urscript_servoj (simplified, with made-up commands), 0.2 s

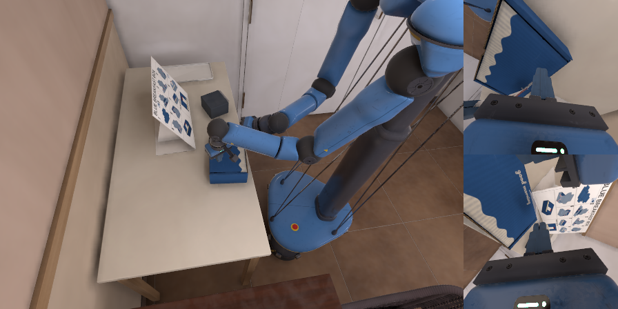R joints -50 5 96 -50 -81 142, 495 20 190, 76 -27 -59, 63 9 77, 0. L joints -6 18 84 10 -99 -44, 546 125 131, 2 -17 -98, 79 60 -9, 0. Torso joints 776. Base. Camera 463 743 1002, 3 -59 -80, -100 -8 3
right: servoj([-0.8796, 0.0825, 1.6705, -0.8769, -1.4101, 2.4818])
right: rq_move(254)
left: servoj([-0.1130, 0.3073, 1.4616, 0.1721, -1.7218, -0.7707])
left: rq_move(255)
set_torso([0.776])
set_base([0.000, 0.000, 0.0000])

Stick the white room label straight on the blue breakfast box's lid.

right: servoj([-0.8703, 0.0714, 1.6775, -0.8587, -1.3818, 2.4781])
right: rq_move(255)
left: servoj([-0.1125, 0.3067, 1.4628, 0.1721, -1.7222, -0.7711])
set_base([0.000, 0.000, -0.0001])
